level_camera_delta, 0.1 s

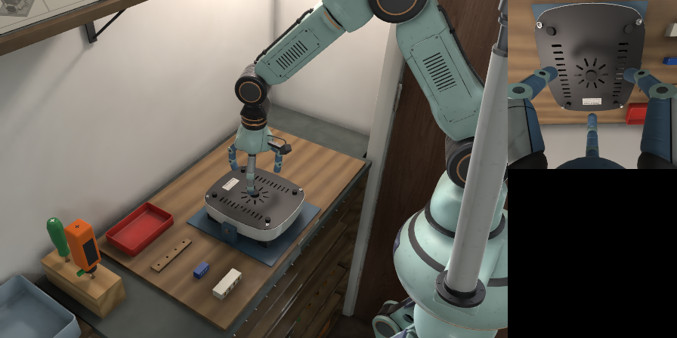R -2 732 923, -1 100 0, -91 -1 -40, 106, tips 0 -65 147, 51 30 147, -51 29 147. Base. Camera 892, 0 61 79, 100 0 0

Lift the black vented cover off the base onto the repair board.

R502519498500498500481t500508500i490494500m510494500 B500500500
